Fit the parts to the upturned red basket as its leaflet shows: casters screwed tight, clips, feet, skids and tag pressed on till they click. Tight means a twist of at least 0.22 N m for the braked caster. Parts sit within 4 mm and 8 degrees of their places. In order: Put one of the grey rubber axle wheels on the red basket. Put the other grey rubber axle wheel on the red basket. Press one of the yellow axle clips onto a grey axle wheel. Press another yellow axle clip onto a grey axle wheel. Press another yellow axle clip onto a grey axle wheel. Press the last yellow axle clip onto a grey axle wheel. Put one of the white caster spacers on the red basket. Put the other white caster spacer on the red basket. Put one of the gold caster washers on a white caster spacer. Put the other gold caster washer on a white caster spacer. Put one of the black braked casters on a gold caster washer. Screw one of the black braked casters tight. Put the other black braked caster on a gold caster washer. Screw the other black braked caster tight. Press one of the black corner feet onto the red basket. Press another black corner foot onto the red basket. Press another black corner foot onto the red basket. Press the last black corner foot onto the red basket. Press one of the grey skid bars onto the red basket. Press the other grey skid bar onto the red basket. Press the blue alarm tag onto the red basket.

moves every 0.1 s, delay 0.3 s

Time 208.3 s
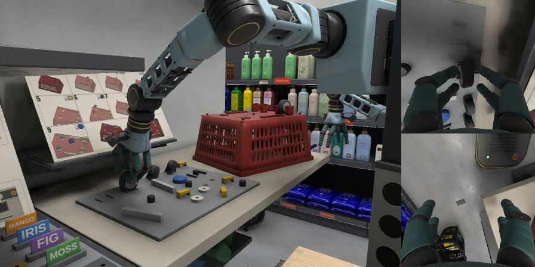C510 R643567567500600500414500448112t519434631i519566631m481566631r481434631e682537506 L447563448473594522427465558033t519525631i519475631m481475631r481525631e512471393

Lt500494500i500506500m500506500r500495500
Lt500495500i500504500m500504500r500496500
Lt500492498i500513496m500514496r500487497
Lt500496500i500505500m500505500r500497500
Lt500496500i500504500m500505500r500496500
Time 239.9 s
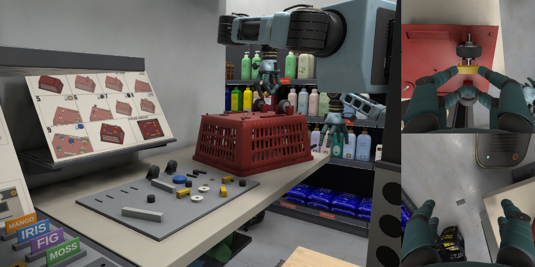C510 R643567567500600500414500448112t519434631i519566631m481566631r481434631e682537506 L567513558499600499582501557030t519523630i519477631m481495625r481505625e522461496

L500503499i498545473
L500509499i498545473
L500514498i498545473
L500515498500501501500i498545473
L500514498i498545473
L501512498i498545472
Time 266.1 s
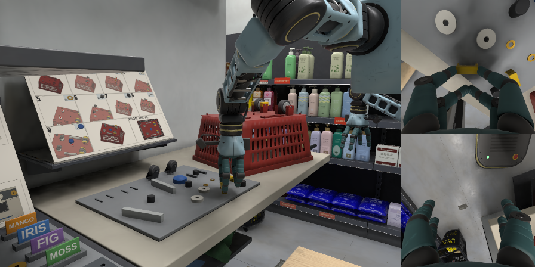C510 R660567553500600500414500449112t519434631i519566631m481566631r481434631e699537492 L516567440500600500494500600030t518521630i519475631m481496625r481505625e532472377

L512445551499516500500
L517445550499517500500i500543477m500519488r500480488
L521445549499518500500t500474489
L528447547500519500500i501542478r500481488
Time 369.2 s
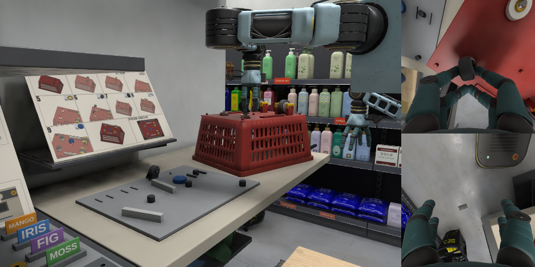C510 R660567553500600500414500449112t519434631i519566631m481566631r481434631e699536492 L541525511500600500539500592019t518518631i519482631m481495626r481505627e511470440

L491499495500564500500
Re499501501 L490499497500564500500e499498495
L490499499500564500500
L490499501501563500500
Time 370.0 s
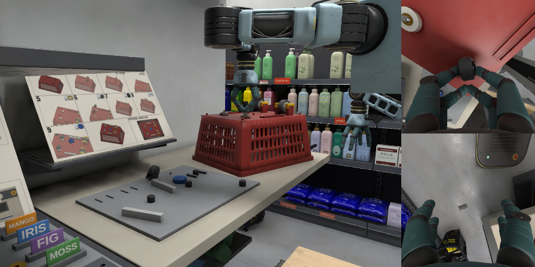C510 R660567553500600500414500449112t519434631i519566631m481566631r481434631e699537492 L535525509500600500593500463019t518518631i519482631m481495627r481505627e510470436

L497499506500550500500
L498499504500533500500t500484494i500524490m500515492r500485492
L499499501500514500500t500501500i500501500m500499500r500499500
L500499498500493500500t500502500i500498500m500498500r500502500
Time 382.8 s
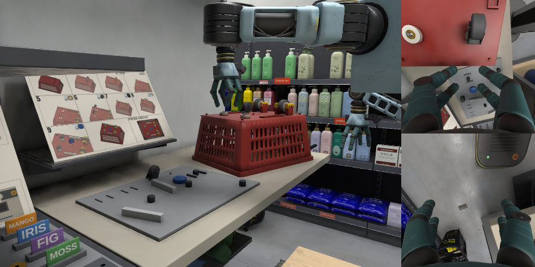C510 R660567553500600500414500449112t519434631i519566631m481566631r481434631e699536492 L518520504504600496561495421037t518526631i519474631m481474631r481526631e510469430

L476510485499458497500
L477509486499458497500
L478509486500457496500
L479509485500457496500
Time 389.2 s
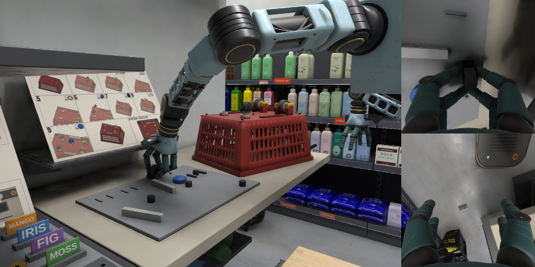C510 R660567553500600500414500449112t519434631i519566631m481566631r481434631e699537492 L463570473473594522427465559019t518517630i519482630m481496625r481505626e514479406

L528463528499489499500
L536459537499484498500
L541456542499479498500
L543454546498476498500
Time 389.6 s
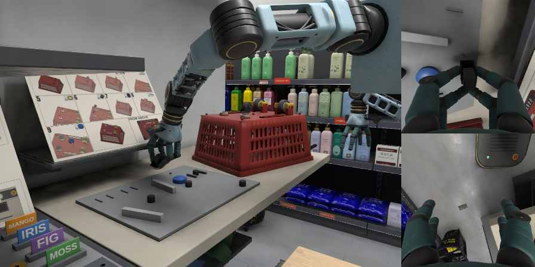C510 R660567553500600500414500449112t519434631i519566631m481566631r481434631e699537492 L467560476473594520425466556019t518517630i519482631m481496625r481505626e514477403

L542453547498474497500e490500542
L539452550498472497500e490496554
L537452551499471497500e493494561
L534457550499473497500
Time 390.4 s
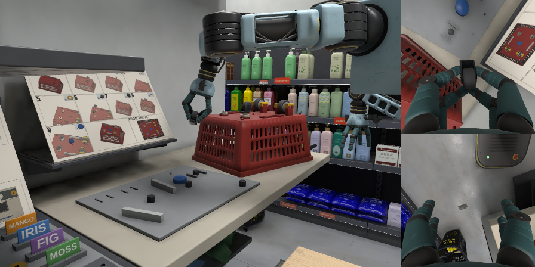C510 R660567553500600500414500449112t519434631i519566631m481566631r481434631e699537492 L493530508472596501404472505019t518517630i519482631m481496625r481505626e510475428

L540473559501478498500
L538477554501481499500
L533481546501486499500
L525489533501492500500
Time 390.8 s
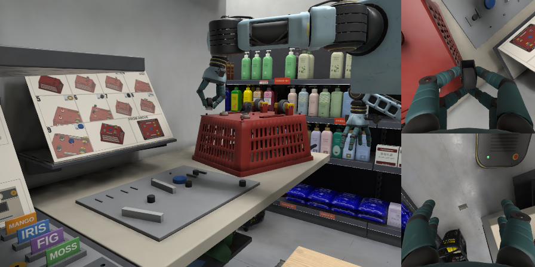C510 R660567553500600500414500449112t519434631i519566631m481566631r481434631e699537492 L506520527477597493406476476019t518517630i519482631m481496625r481505626e514473451

L516495521
L508500510
L503500503501500500500
L500500500
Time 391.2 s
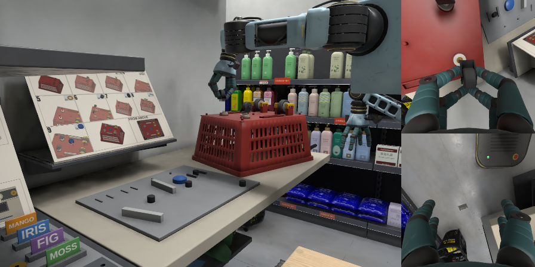C510 R660567553500600500414500449112t519434631i519566631m481566631r481434631e699537492 L517514542480597489411477461019t518517630i519482631m481496625r481505626e526470471

hold
hold
L500503498
L500508497501500498500
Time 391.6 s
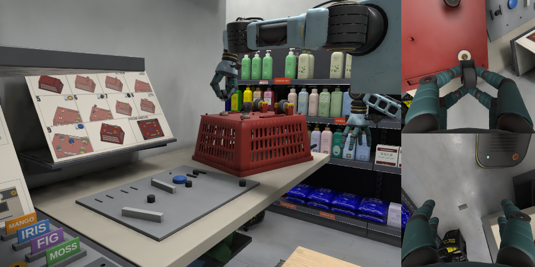C510 R660567553500600500414500449112t519434631i519566631m481566631r481434631e699537492 L518514544480597490411477461019t518517630i519482631m481496625r481505626e528469473

L500514494502500496500
L499517491503501494500
L499516492503501495500t500475488i500543469
L500513494
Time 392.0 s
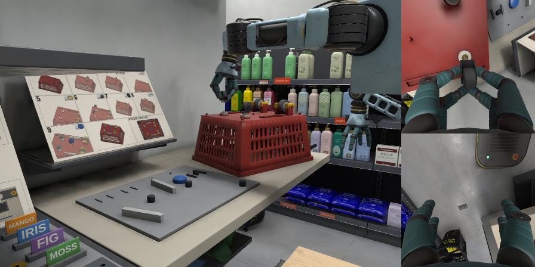C510 R660567553500600500414500449112t519434631i519566631m481566631r481434631e699537492 L518516544481598491411479461019t518517630i519482631m481496625r481505626e528470473

L500509497
L501507498500501499500
L501504499500502499500
L502502499500506500500
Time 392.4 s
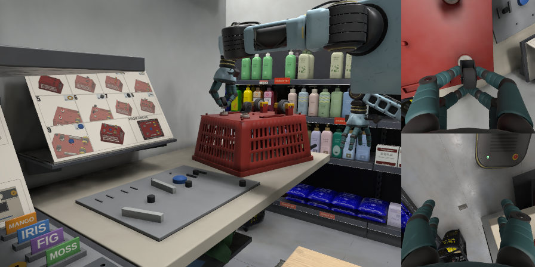C510 R660567553500600500414500449112t519434631i519566631m481566631r481434631e699537492 L518522542486599494409484461019t518517630i519482631m481496625r481505626e524473469

L503500500500514500500
L505500500500526500500
L507500499500542500500
L510500498500557500500
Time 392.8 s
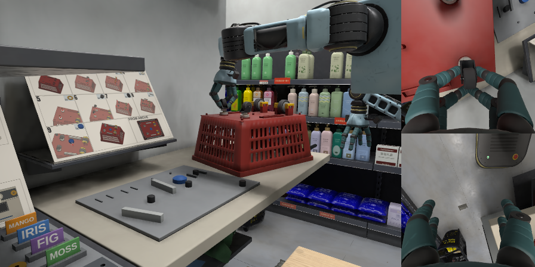C510 R660567553500600500414500449112t519434631i519566631m481566631r481434631e699537492 L518523542486599494408485465019t518517630i519482631m481496625r481505626e524474469

L511500496500566500500
L511500494500569499500
L509500492500570499500
L508500490500570500500
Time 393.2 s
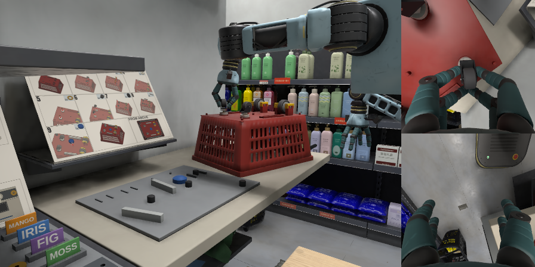C510 R660567553500600500414500449112t519434631i519566631m481566631r481434631e699537492 L521523542484599502403484517019t518517630i519482631m481496625r481505626e522474466

L506500489500571500500
L504500488500571500500
L501500488500571500500
L499500488500570500500
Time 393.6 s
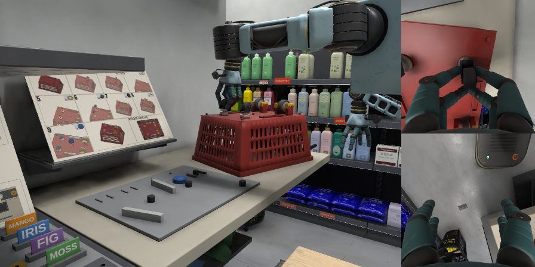C510 R660567553500600500414500449112t519434631i519566631m481566631r481434631e699537492 L524523540491599513449485584019t518517630i519482631m481496625r481505626e517475458

L496500488500570500500
L494500490500569500500
L494500492500560500500
L494500494500548500500t500475489i500543468
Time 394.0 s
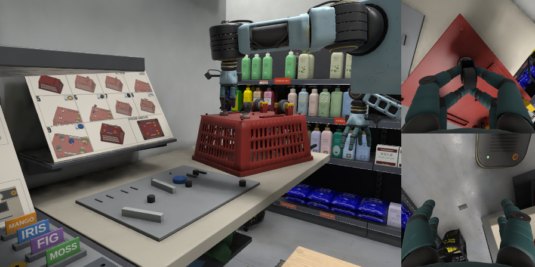C510 R660567553500600500414500449112t519434631i519566631m481566631r481434631e699537492 L524523536504599515530485594019t518517630i519482631m481496625r481505626e515476452

L497500496500530500500
hold
hold
hold
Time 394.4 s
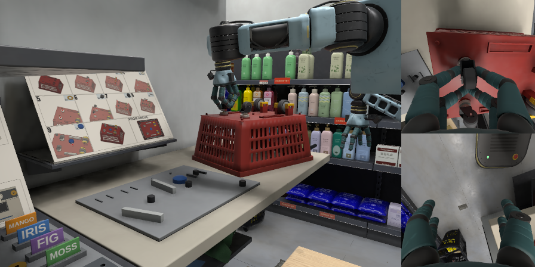C510 R660567553500600500414500449112t519434631i519566631m481566631r481434631e699537492 L522523534513599509583485553019t518517630i519482631m481496625r481505626e515476452

hold
L501499499
L501497499
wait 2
L501499499500497501500t500481492i500535478m500520487r500480487e500496500
L502500499500492501500t500493498i500513495m500507496r500493496
L504501501500479501500t500501500i500499500m500499500r500501500
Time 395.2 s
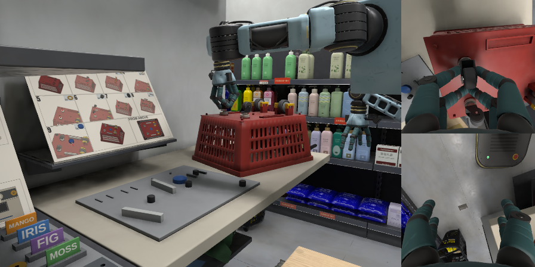C510 R660567553500600500414500449112t519434631i519566631m481566631r481434631e699537492 L522523533513599508587485547019t518517630i519482631m481496625r481505626e515476453

L505501502499465501500t500503500i500497500m500497500r500503500
L507501505498450502500t500505500i500496500m500495500r500505500
L507500507496440502500t500517501i500484500m500479504r500521504
L506500509494434502500t500519500i500482499m500477504r500522504
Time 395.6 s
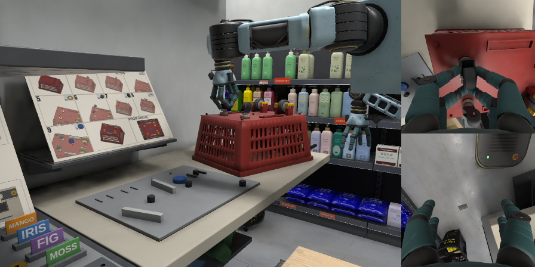C510 R660567553500600500414500449112t519434631i519566631m481566631r481434631e699537492 L522523534512599509582485555021t518518630i519481631m481495626r481507626e515475452

L504500510493432501500t500512500i500489500m500479504r500520504
L502500511493431500500t500502500i500496500m500487502r500512502
L499500511494431499500i500501500m500493501
L496500510495431498500r500504500
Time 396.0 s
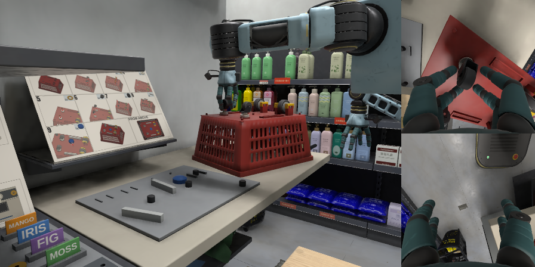C510 R660567553500600500414500449112t519434631i519566631m481566631r481434631e699537492 L524524536503599510530490595047t518532631i519469631m481480629r481521629e516475454

L494499508497431498500i500501500
L492499506498431499500
L491499504499431500500m500499500
L490500502500432500500
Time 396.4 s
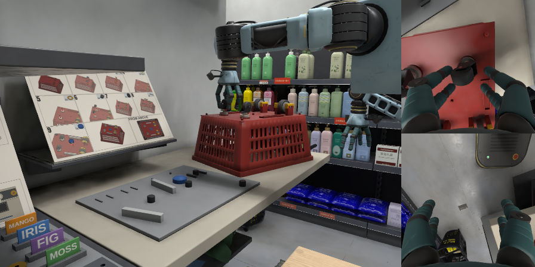C510 R660567553500600500414500449112t519434631i519566631m481566631r481434631e699537492 L524524540499600502449498586053t518535631i519465631m481468631r481532631e520474462

L490500500500433500500t500494500i500506500m500506500r500494500
L491499498500439500500t500488500i500512500m500512500r500488500
L493499497500448500500t500488500i500512500r500488500
L496499498500468500500t500488500i500512500m500512500r500488500
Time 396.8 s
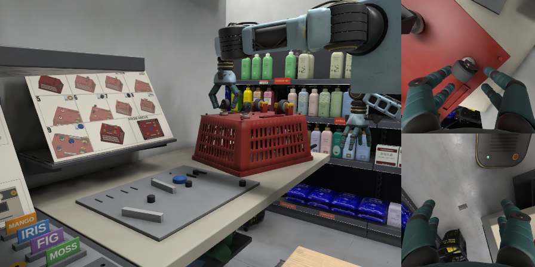C510 R660567553500600500414500449112t519434631i519566631m481566631r481434631e699537492 L520524542500600500402500519053t518534631i519466631m481467631r481534631e522475466

L499500498500486500500t500488500i500512500m500512500r500488500
L500500499500496500500t500497499i500505499m500505499r500495499
Lt500488495i500518493m500518493r500482493
L502500500500510500500t500478488i500533481m500530482r500470482
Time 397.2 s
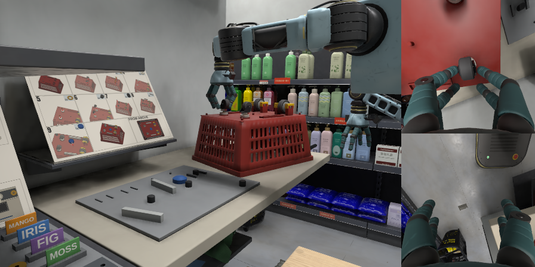C510 R660567553500600500414500449112t519434631i519566631m481566631r481434631e699537492 L518524542500600500410500457029t518522631i519477631m481478631r481523631e522475465

L505499500501524500500t500472484i500540473m500535475r500464475
L508499500501541500500t500473486i500539475m500525482r500474482
L510499500500553500500t500472486i500541474m500526482r500474482
L511499499500560501500
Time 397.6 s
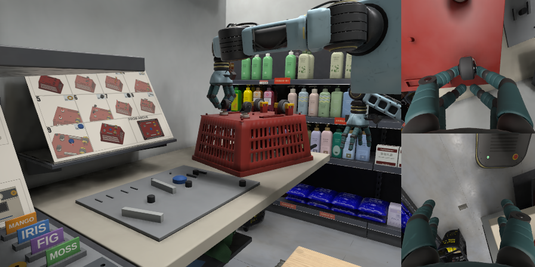C510 R660567553500600500414500449112t519434631i519566631m481566631r481434631e699537492 L517524542500600500410500456020t518518630i519482630m481494626r481506626e522475466

L511499497500563501500i500541473
L510499495500564500500
L509499493500564500500
L508499491500563500500
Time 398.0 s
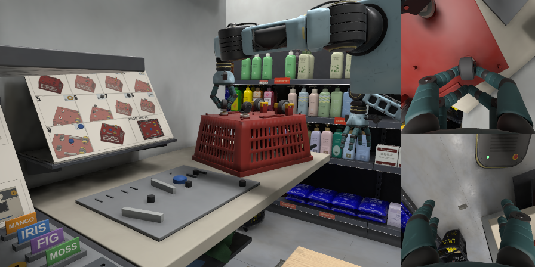C510 R660567553500600500414500449112t519434631i519566631m481566631r481434631e699537492 L520524542500600500401500512019t518517630i519482630m481495625r481505626e522475466

L506499490500563500500
L505499489500563500500
L503499488500564500500
L501499488500564500500e495497492
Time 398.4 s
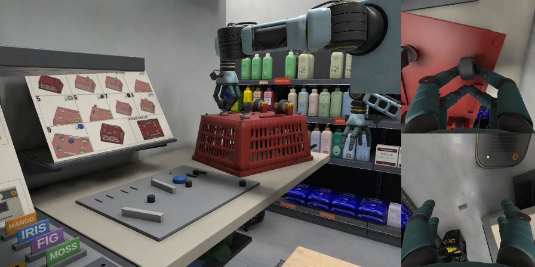C510 R660567553500600500414500449112t519434631i519566631m481566631r481434631e699537492 L523524541500600500437500578019t518517630i519482630m481496626r481505626e521475464

L499499488500564500500e495496492
L496499489500563500500e495495490
L495499490500562500500e496498492
L494499492500554500500
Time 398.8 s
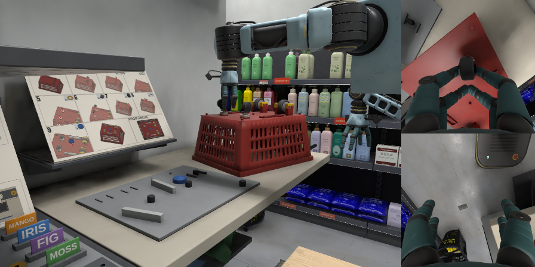C510 R660567553500600500414500449112t519434631i519566631m481566631r481434631e699537492 L524524537500600500510500600019t518517630i519482630m481496626r481505626e519474461

L495499494500543500500t500478490i500533482m500520487r500479487
Lt500492497i500512495m500507496r500492496
L500499499500504500500t500501500i500499500m500499500r500501500
L503499501500482500500t500503500i500497500m500497500r500503500
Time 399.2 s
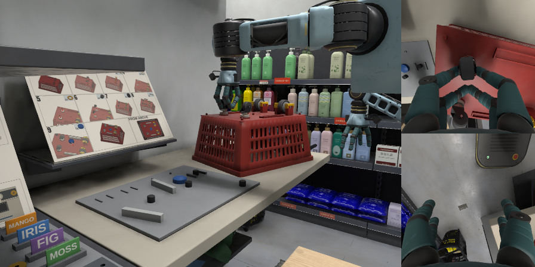C510 R660567553500600500414500449112t519434631i519566631m481566631r481434631e699537492 L523524534500600500575500567019t518517630i519482630m481496626r481505626e517473457

L505499503500465500500t500505500i500495500m500496500r500505500
L506499505500450500500t500517500i500484500m500479503r500521503
L506499507500440500500t500516501m500477504r500522504
L505499509500434500500t500510501i500490501m500479504r500520504
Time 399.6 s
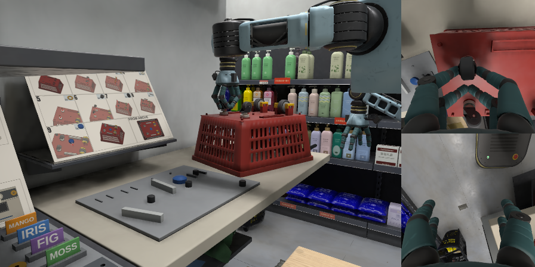C510 R660567553500600500414500449112t519434631i519566631m481566631r481434631e699537492 L522524534500600500583500556023t518519630i519480630m481493626r481507627e517473457

L503500510500432500500m500487502r500512502
L501500510501431500500m500493501r500507501
L498499510501431500500
L496499509500431500500
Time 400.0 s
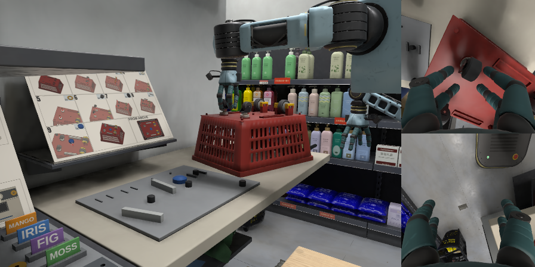C510 R660567553500600500414500449112t519434631i519566631m481566631r481434631e699537492 L524524536500600499530500595052t518535631i519467631m481474630r481527630e518474460

L494499508500431500500m500498500
L493500506500431500500r500501500
L491500504500432501500
L490499502500432500500
